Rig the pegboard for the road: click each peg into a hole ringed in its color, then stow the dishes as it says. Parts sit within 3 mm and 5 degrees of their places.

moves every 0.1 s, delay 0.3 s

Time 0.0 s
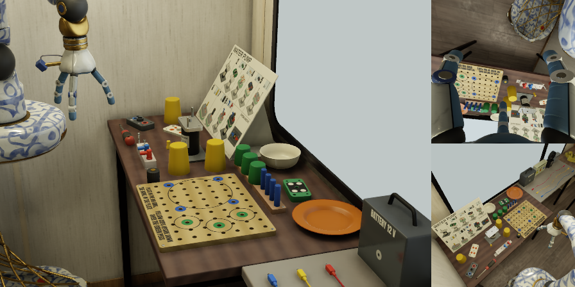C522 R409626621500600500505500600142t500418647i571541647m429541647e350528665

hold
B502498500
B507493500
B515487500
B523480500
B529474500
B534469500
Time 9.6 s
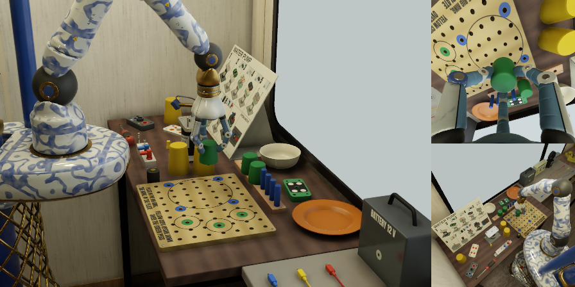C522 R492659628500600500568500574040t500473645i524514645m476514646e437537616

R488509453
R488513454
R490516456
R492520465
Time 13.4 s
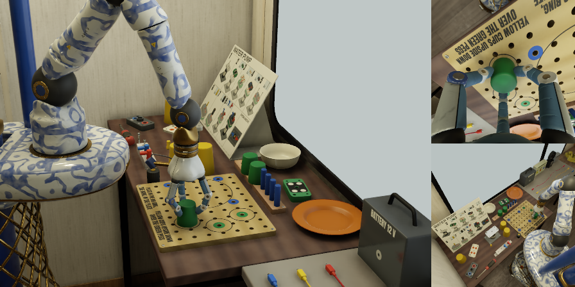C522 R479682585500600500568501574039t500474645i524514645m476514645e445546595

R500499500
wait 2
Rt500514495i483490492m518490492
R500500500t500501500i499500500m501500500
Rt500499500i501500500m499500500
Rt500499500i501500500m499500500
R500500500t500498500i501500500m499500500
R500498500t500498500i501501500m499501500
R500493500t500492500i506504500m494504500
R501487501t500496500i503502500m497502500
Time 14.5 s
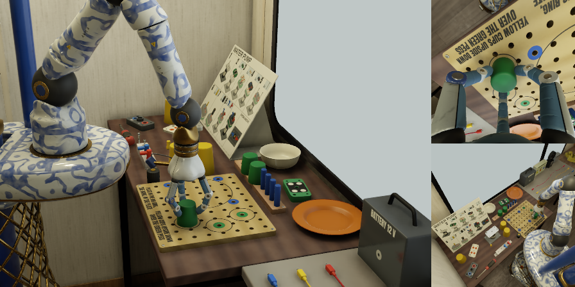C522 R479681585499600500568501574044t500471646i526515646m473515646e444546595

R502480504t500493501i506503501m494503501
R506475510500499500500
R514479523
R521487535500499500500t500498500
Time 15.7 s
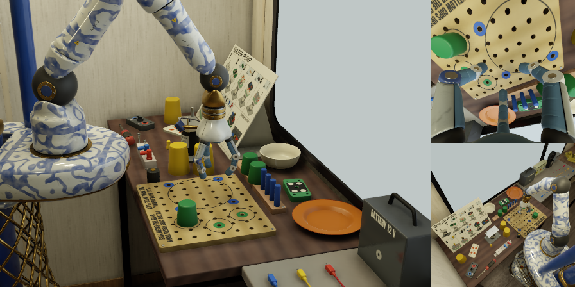C522 R497668616499600499565501576063t500460647i534520647m465520647e445543611

R524501541501499500500
R524501541501499500500
R525503541500498499500
R524505541
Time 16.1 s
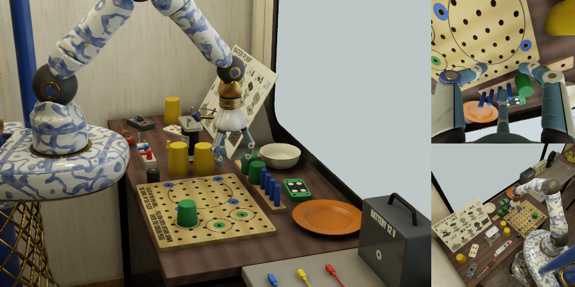C522 R508668634499600499564501577064t500460647i534520647m465520647e451548620

R523509540501499499500
R521515536501499499500
R513524521
R504530507
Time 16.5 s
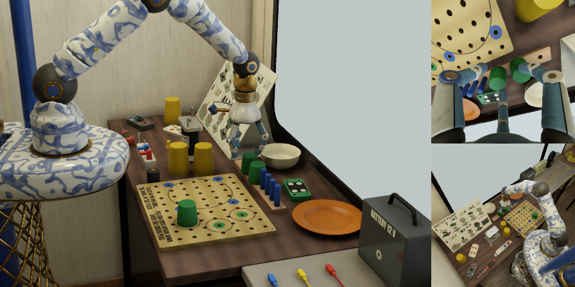C522 R518669650499600499562502578064t500460647i534520647m465520647e459556629

R500525500
R499517499500499500500
R500509499
R500504499
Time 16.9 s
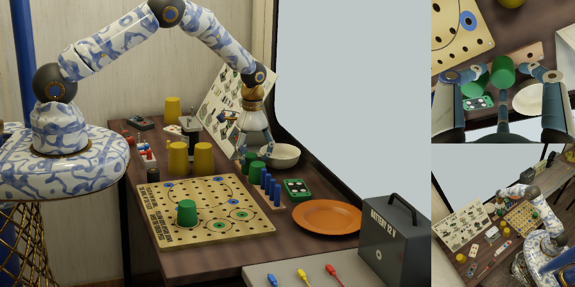C522 R524681660499600499561501579064t500460647i534520647m465520647e465566635

R500501499
hold
R500500500
hold
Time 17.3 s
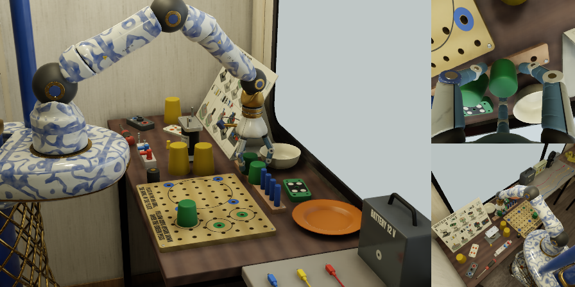C522 R524684660499600499561501579064t500460647i534520647m465520647e467569636

Rt500503500i498499500m503498500
R500501500t500505500i496497500m505497500
R500502500t500505500i496497500
Rt500505500i496497500m505497500
Rt500505500i496498500m505497500
Rt500505500i495498500m505497500
Rt500505500i495498500m505497500
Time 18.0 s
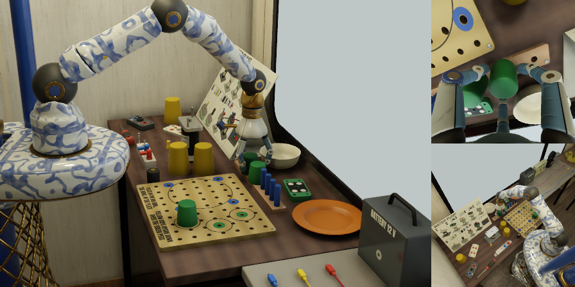C522 R524685660499600499561501579057t500464647i532518647m469518647e467570636

R500499500t500505499i494497498m506496498
R500498500t500515494i481488491m520489491
R500493500t500525488i469481482m532482481
R499486500t500528486i466480478m535480477
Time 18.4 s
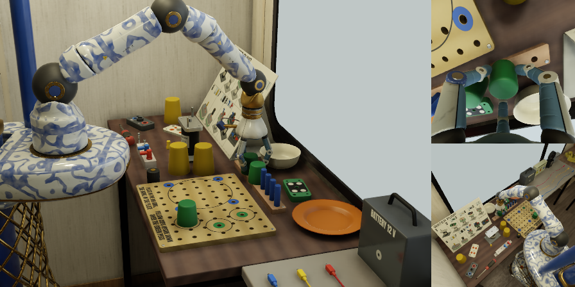C522 R524685660500600499561501579047t500469647i528516647m473515647e467570636

R498477498
R497469495m534480478
R492463486
R485463474
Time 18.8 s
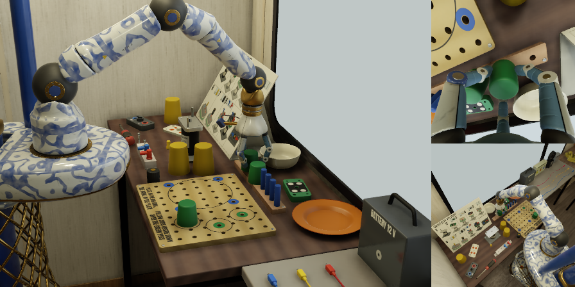C522 R524682660500600499561501579042t500472646i526515646m475514646e466568635

R480473463
R477485457
R477493453
R478498451
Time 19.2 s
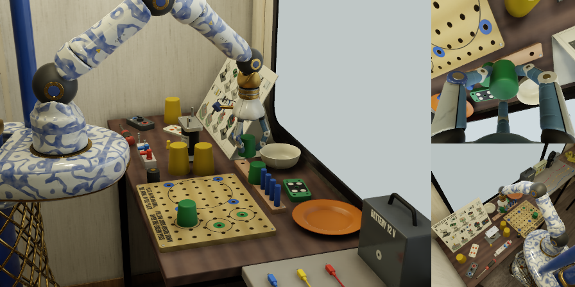C522 R520667654500600499561501579042t500472646i526515646m475514646e459556630

R480500450
R482501450
R485502449
R487503448500501500500
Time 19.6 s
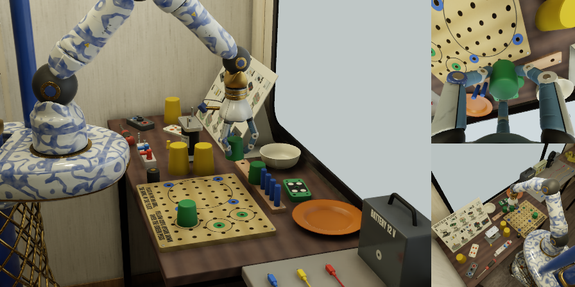C522 R510663634500600499561500579042t500472646i526515646m475514646e450547619

R490506447
R493509448
R495513449
R496518452
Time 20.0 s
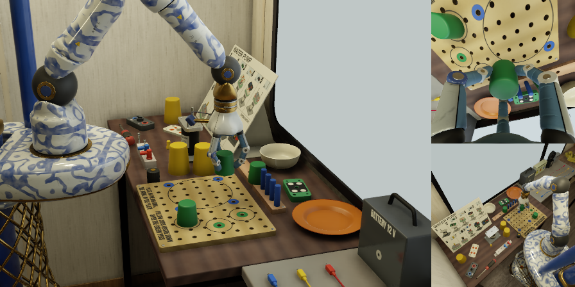C522 R503664611500600500561500579042t500472646i526515646m475514646e445543609

R497523462
R498525475
R499521487
R499516495m534481478
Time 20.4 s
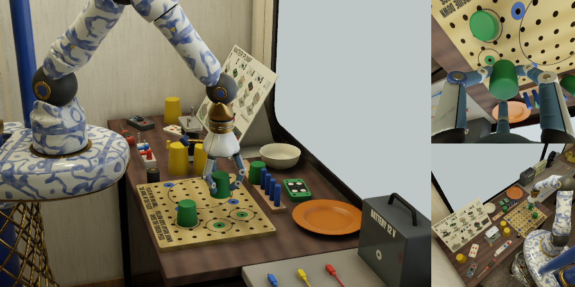C522 R500670589500600500561500579042t500472646i526515646m475514646e446547598

R500510499
R500506501
hold
R500501500
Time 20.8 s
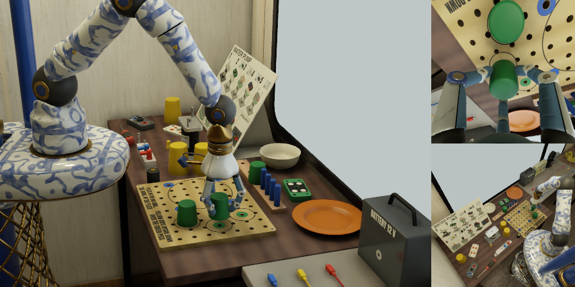C522 R499679581499600500561500579042t500472646i526515646m475514646e451552593

hold
hold
hold
R500501499
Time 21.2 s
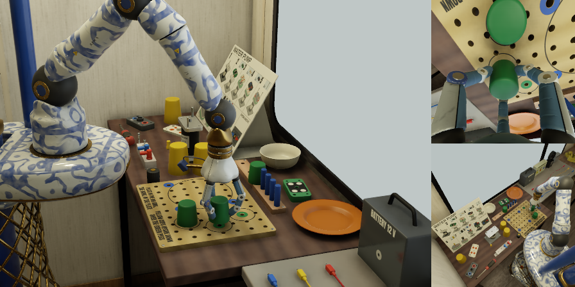C522 R500681581500600499561501579042t500472646i526515646m475515646e452553593

R500502499
R500503499
R500503500
R500503500
R500504500
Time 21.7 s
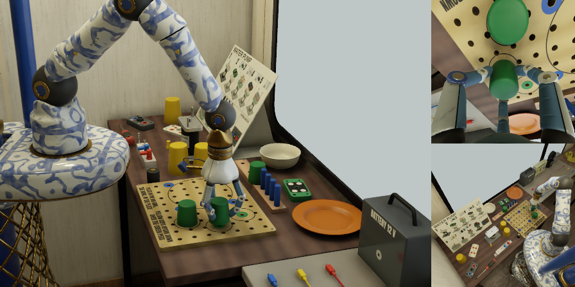C522 R500682581500600500561501579042t500472646i526515646m475515646e452554592

R500504500
R500504500
hold
hold
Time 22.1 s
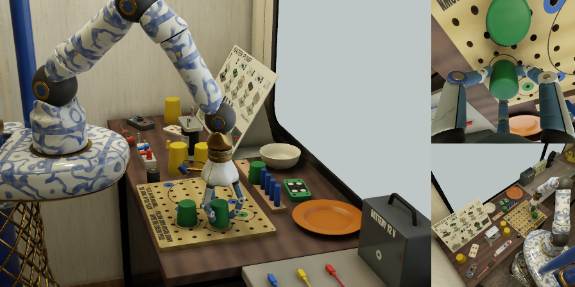C522 R500683581500600499561501579042t500472646i526515646m476515646e453554592

R500506500
R500509500
R500511500
R500512500
R500513500
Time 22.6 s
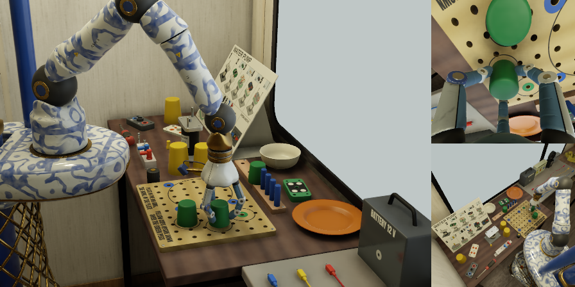C522 R500684581500600499561501579042t500472646i526515646m476515646e453555592

R500514500
hold
hold
R500507500
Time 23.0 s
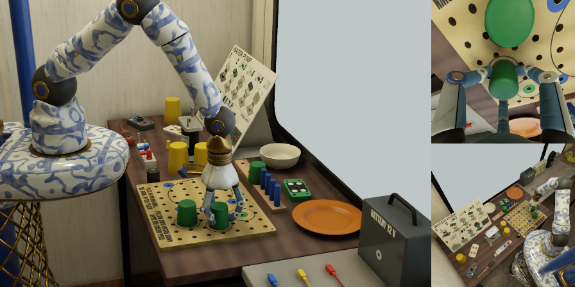C522 R500685581500600499561500579042t500472645i526515645m476514645e455556592

R500503500
R500501500
R500499500
hold
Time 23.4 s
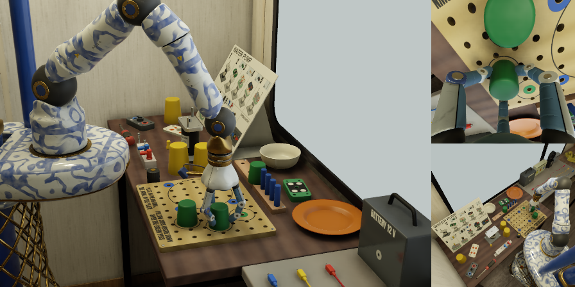C522 R500686581500600499561501579042t500472645i527515645m476515645e455556592

R500499500
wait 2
R500500500t500514495i481489493m518489492
Rt500501500i499500500m501500500
Rt500499500i501500500m499500500
Rt500499500i501500500m499501500
R500500500t500499500i501500500m499501500
R500498500t500498500i501501500m499501500
R500493500t500492500i506504500m492504500
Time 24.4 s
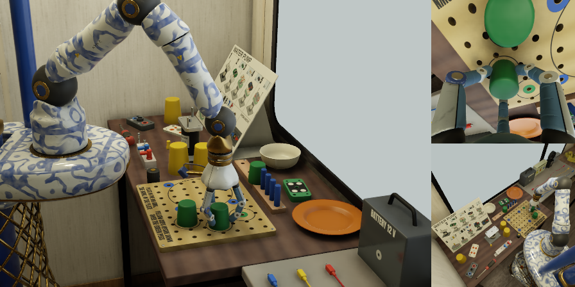C522 R500685581500600499561501579047t500470646i529516646m474516646e454556592

R500487500500499500500t500492500i506504500
R500478500i504502500
R501470502500498500500
R506471515500497500500
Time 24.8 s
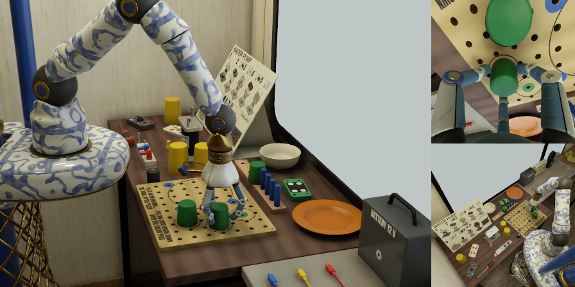C522 R500683581500600499561501579056t500464646i532518646m470518646e453555592

R512477529
R517486538500498500500t500500501
R519492542501497500500
R519496543501497501500
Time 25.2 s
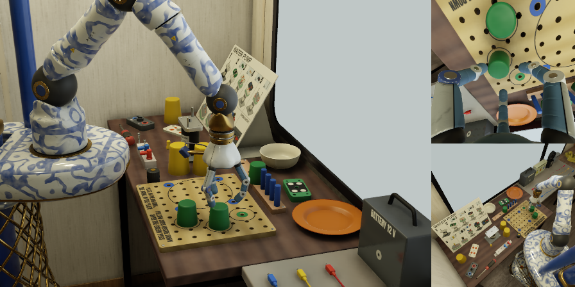C522 R502671585500600499559501581063t500461646i534519646m466520646e448549595

R519498543500497500500
R518499543500497500500
R518500543500497500500
R519501542500497500500
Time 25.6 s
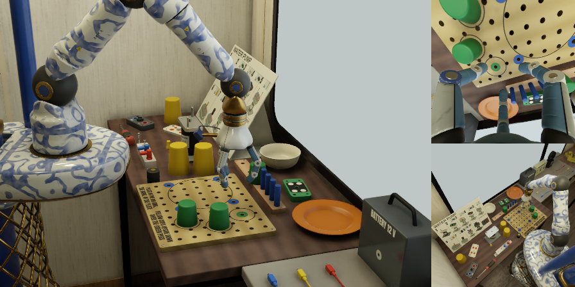C522 R509668601499600500556501583063t500461647i534519646m466520646e451549603

R519501543501497500500
R519502543501497499500
R518505542500497499500
R518510541500497500500
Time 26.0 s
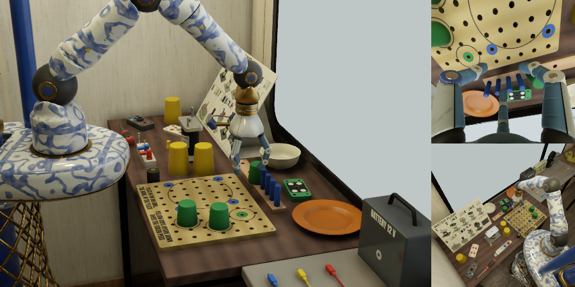C522 R518668623499600499551501586063t500461647i534519646m466520646e456553612

R516516536
R509524521501498499500
R503530507
R500525500
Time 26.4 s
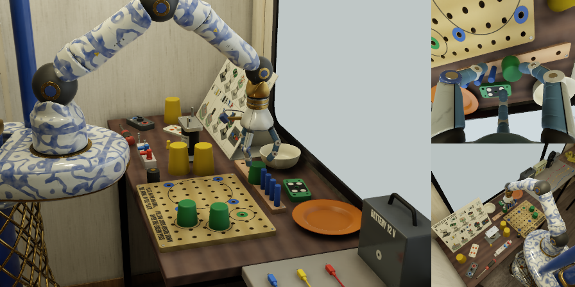C522 R527671641499600499548501588063t500461647i534519646m466520646e463560622

R500517499
R499509499
R500504499
R500501500
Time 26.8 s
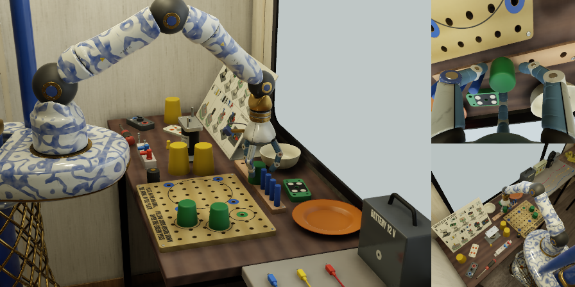C522 R528682645500600500547500589063t500461647i534519646m466520646e468568625

R500500500
hold
hold
R500501500t500505500i496498501m504498501
R500502499
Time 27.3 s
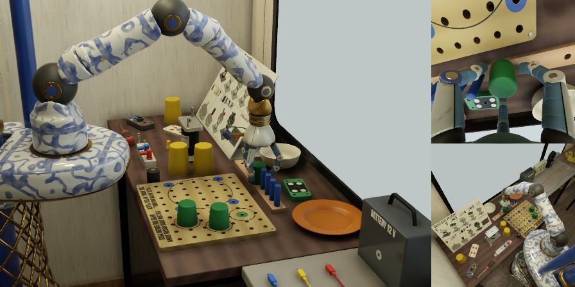C522 R528684645500600500547500589063t500461647i534519646m466520646e469569625

R500502499t500506500i496498500m504497500
Rt500505500i495498500m505497500
Rt500505500i495497500m505497500
Rt500506500i495497500m505497500
R500499500t500506500i495497500m505497500
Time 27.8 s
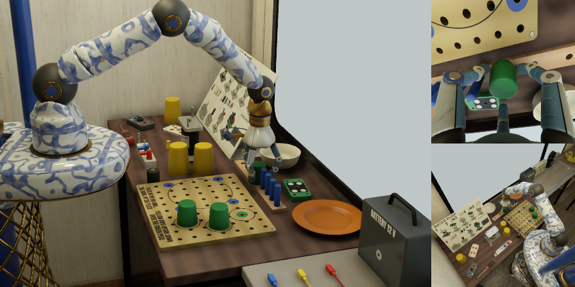C522 R528685645500600500546500589055t500466647i531518647m469518647e469570625

R500497500t500506498i492495497m508495497
R500492500t500516493i478487490m522487490
R500487500500499500500t500526487i467481480m533481480
R500477499500498500500t500529485i465480477m535480477
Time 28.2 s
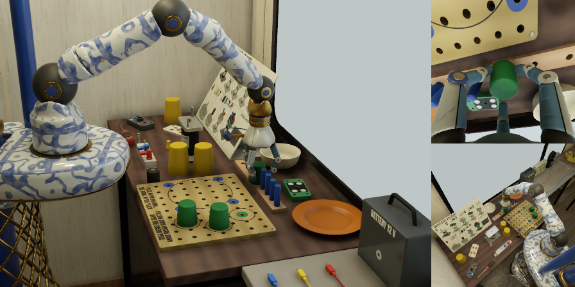C522 R528685645500600500546500589046t500471647i528516647m473516647e469570625

R499469496500498500500t500528486
R497462489500498500500t500527486i466480478
R494461480500497501500
R491472468500497501500
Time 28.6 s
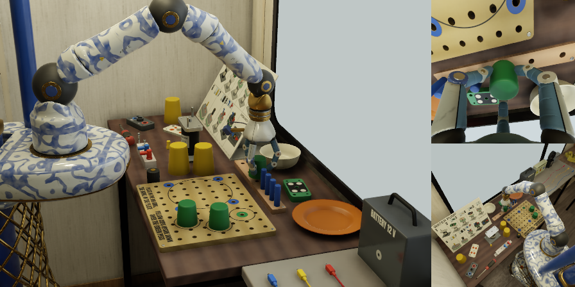C522 R528679644500600500545500589043t500472646i526515646m474515646e467566624

R489486458500497500500
R488495454500497500500
R488500454500497500500
R488504454499496501500
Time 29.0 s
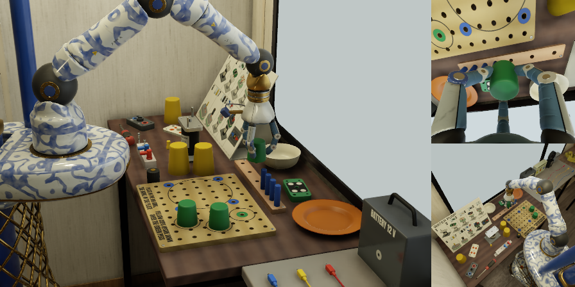C522 R526664636500600500542500591042t500473646i526515646m474515646e460556618

R487507453499497501500
R488512455500497500500
R489519460500497500500
R492525469499497500500
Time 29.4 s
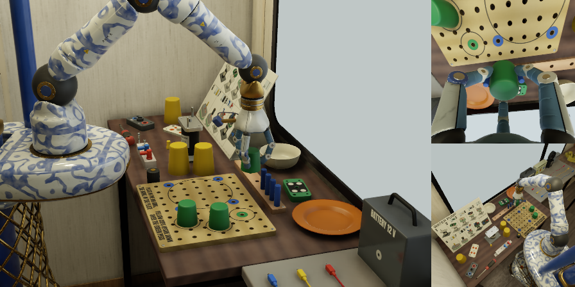C522 R521663618500600500538500593042t500473646i526515646m474515646e455552608

R495528480499497500500
R497524490500498500500
R499517497
R500510500500499500500
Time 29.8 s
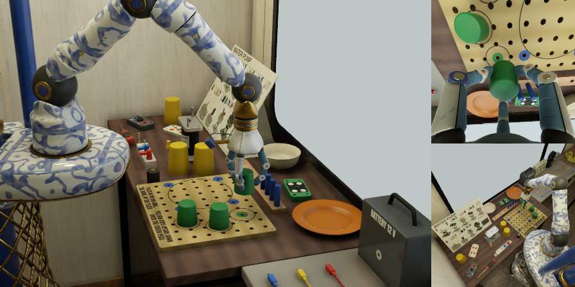C522 R515672598500600500532500595042t500473646i526515646m474515646e455554599

R500506500
R500503500
hold
hold
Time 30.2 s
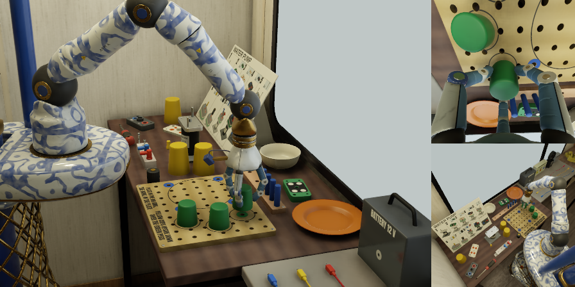C522 R515680595500600500530500595042t500473646i526515646m474515646e458559596

hold
R500501499
R500503499
R500504499
R500503500
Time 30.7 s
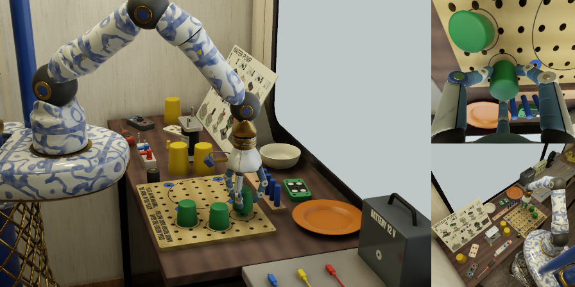C522 R515681595500600500530500595042t500473646i526515646m474515646e459559596

R500503500
R500504500
R500504500
R500504500
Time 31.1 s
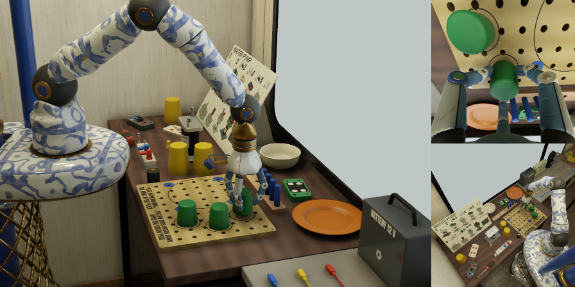C522 R515682595500600500530500595042t500473646i526515646m474515646e460560596

hold
Rt500526487i465481479
hold
hold
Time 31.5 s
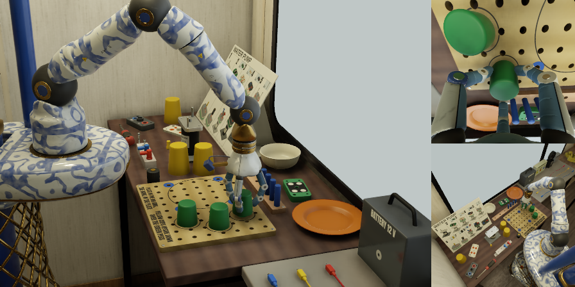C522 R515683595500600500530500595042t500473646i526515646m474515646e460561596

R499506500
R499509500
R500511500
R500512500
R500513500t500527487i466480479
R500514500
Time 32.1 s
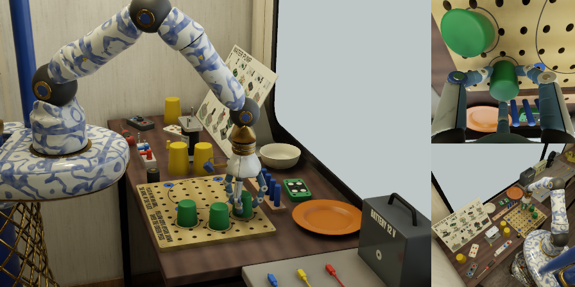C522 R515684595500600500530500595042t500473645i526515646m474515646e460561596

hold
R500510500
R500507500
R500503500
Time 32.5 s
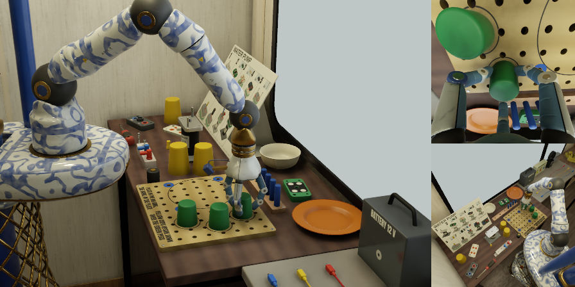C522 R515686595500600500530500595042t500473645i526515646m474515645e461562596

R500501500
R500499500
hold
R500499500
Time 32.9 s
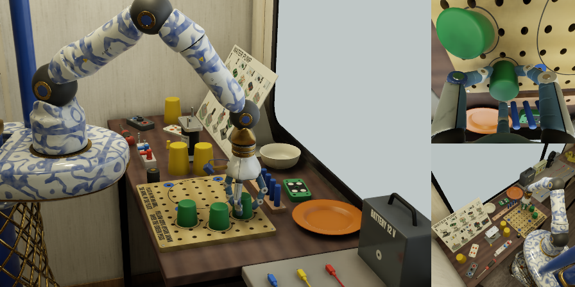C522 R515685595500600500530500595042t500473645i526515646m474515646e461562596

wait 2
R500500500t500514495i481489492m519489492
Rt500501500i499500500m501500500
Rt500499500i501500500m499500500
Rt500499500i501500500m499501500
R500500500t500499500i501500500m499500500
R500498500t500498500i501501500m499501500
R500493500500501500500t500491500i507504500m493504500
R500487500500502500500t500501500i499499500m501499500
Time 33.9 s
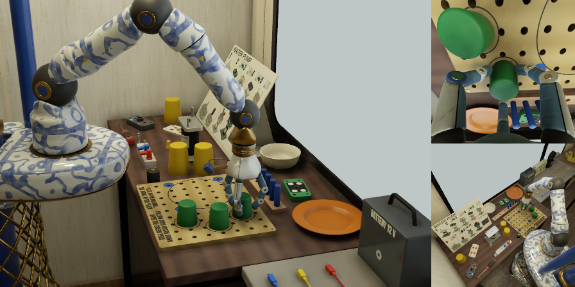C522 R515685595500600500530500595048t500470646i528516646m472516646e461562596

R500478500500504500500t500507500i492495500m508495500
R501469502500507500500t500511500i490494500m510494500
R506467515500509500500t500501500i499499500m501499500
R513471530500510500500t500511496i486492494m514492494
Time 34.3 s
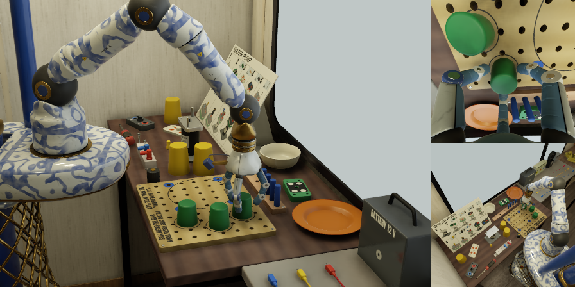C522 R515681595500600500532500595053t500467646i530517647m470518646e459560596

R518481541499510501500t500522490i473485485m526485485
R521491547500510501500t500499501i500500501m499500501
R522499550500511500500t500494503i505503504m495503504
R521504548500511500500t500490505i512507507m488507507
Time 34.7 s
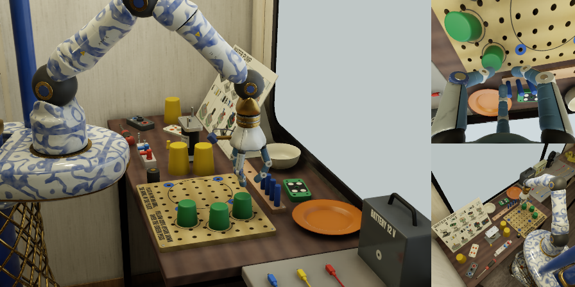C522 R519668604500600500545500589026t500479644i518510644m482510644e455553602

R519514543500511500500
R516524536500510499500t500499501
R509530520500507499500m499501501
R502532506501505499500
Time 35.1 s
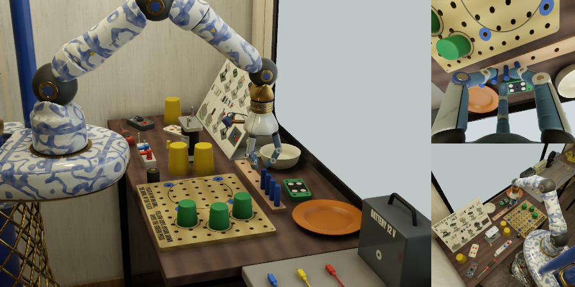C522 R528668625499600499559501581027t500478646i518510646m482510645e461558614

R500525500
R500516499500501500500
R500509499
R500505499
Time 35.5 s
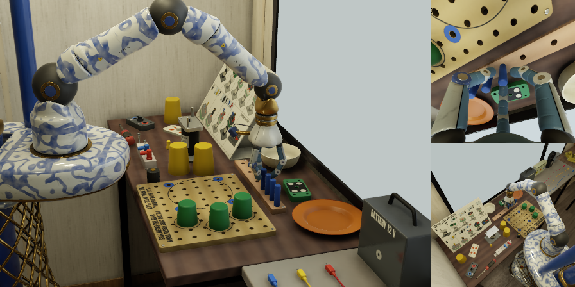C522 R532681633500600499567501574030t500477646i519511646m480512647e468568621

hold
hold
hold
R500502500t500505500i496498500m504497500
